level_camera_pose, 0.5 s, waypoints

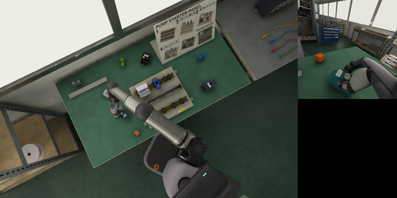R -165 1140 90, 48 82 -32, -56 0 -83, 19, tips 13 21 104, 20 52 105, 5 53 105, -8 34 55. Base. Camera 1204, 0 99 16, 100 0 0
R459785273548582468444500417019t500500500i500500500m500500500r500500500 B500500500

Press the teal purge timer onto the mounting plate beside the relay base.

R460773275544582463435500424002t502521494i498490497m499491496r500500495
